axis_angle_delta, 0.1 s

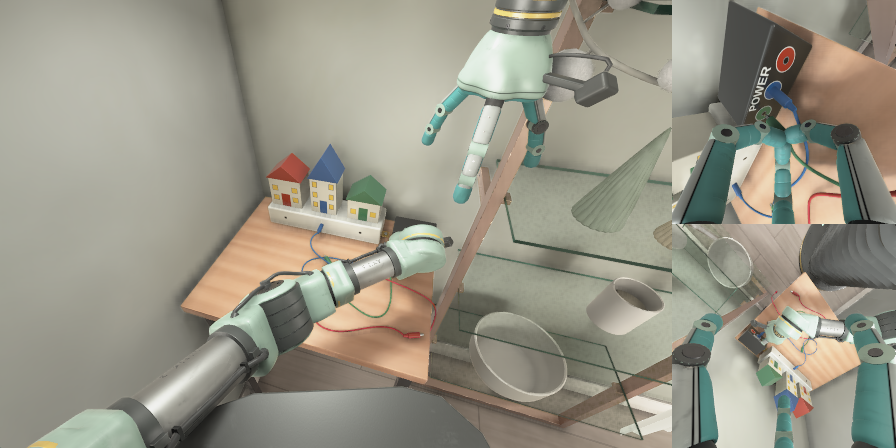R 446 -207 408, 0 -1 -100, 0 100 -1, 142, tips 0 -82 147, 71 41 147, -71 41 147. L 609 -193 39, 65 -7 -76, -61 -64 -47, 1, tips 0 9 133, 5 -3 130, -8 -7 134. Base. Head -2 43. Camera 109 -5 610, 73 -3 -68, -4 -100 0

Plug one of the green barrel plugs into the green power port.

right position: 0.0 -0.1 0.0; rotation: 0.98 0.21 0.05 0.3
left position: 0.6 0.2 -0.3; rotation: -0.74 -0.32 0.59 0.5; gripper: 0.0; thumb: 0.0 -0.8 -0.5; index: -0.6 0.3 -0.4; middle: 1.0 0.8 -0.8
